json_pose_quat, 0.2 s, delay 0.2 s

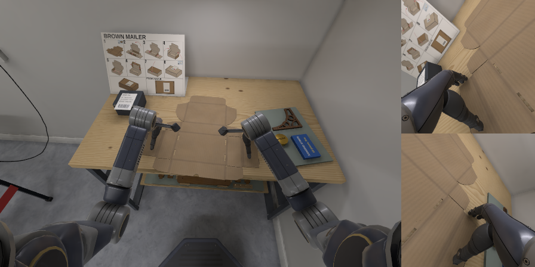R 517 -204 870, -15 -20 -97, 98 -13 -12, 96, tips 15 -12 123, 21 104 125, 4 107 125, -13 107 122, -28 104 102. L 559 198 870, -10 21 -97, -99 7 11, 96, tips 15 12 123, 21 -107 124, 4 -108 126, -13 -107 122, -28 -104 102. Base. Head 0 52. Camera 107 0 1473, 62 0 -79, 0 -100 0
{"right": {"position": [0.517, -0.204, 0.870], "rotation": [0.024, 0.743, 0.657, -0.121], "gripper": 0.096, "thumb": [0.015, -0.012, 0.123], "index": [0.021, 0.104, 0.125], "middle": [0.004, 0.107, 0.125], "ring": [-0.013, 0.107, 0.122], "little": [-0.028, 0.104, 0.102]}, "left": {"position": [0.559, 0.198, 0.870], "rotation": [0.037, -0.672, 0.731, 0.112], "gripper": 0.096, "thumb": [0.015, 0.012, 0.123], "index": [0.021, -0.107, 0.124], "middle": [0.004, -0.108, 0.126], "ring": [-0.013, -0.107, 0.122], "little": [-0.028, -0.104, 0.102]}, "base": [0.000, 0.000, 0.000], "head": [0.000, 0.906]}

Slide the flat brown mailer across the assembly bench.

{"right": {"position": [0.521, -0.203, 0.867], "rotation": [0.022, 0.717, 0.685, -0.124], "index": [0.022, 0.108, 0.123], "middle": [0.006, 0.110, 0.125]}, "left": {"position": [0.533, 0.202, 0.867], "rotation": [0.026, -0.697, 0.707, 0.118], "index": [0.021, -0.106, 0.124], "middle": [0.004, -0.105, 0.125]}}
